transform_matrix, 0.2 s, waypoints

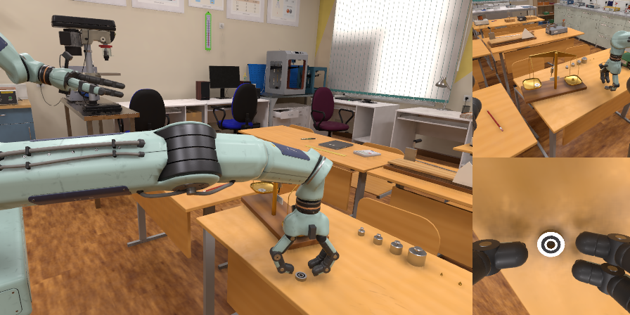R 767 -351 22, 0 -1 -100, 89 -45 0, 43, tips 0 -34 159, 15 32 160, -15 32 160. L 468 260 444, 81 -54 -22, -54 -84 6, 152, tips 0 92 177, 15 -91 178, -15 -91 178. Camera 211 -836 538, 55 79 -28, 82 -57 3
right matrix: 0.455 0.891 -0.001 0.767 0.890 -0.455 -0.006 -0.351 -0.006 0.001 -1.000 0.022; gripper: 0.043; thumb: 0.000 -0.034 0.159; index: 0.015 0.032 0.160; middle: -0.015 0.032 0.160
left matrix: 0.218 -0.537 0.815 0.468 -0.068 -0.841 -0.536 0.260 0.974 0.062 -0.220 0.444; gripper: 0.152; thumb: 0.000 0.092 0.177; index: 0.015 -0.091 0.178; middle: -0.015 -0.091 0.178

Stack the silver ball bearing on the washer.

right matrix: 0.455 0.890 0.000 0.767 0.890 -0.455 -0.006 -0.351 -0.005 0.003 -1.000 0.010
left matrix: 0.218 -0.537 0.815 0.469 -0.067 -0.841 -0.536 0.260 0.974 0.062 -0.220 0.444
